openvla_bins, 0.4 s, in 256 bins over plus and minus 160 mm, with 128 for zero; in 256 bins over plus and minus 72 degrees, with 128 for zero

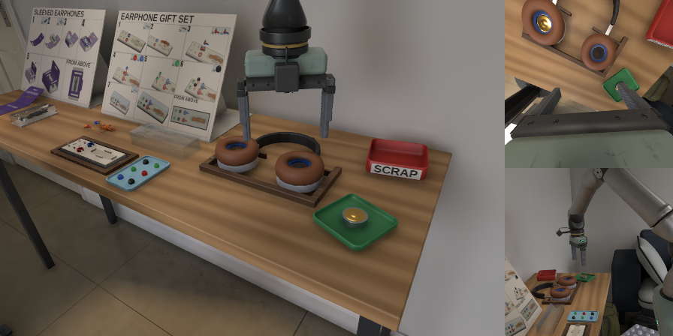R 52 -59 535, 5 85 52, 100 -3 -5, 110. Camera 374, -6 -85 -53

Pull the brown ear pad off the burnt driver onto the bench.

150 123 179 131 166 152 255
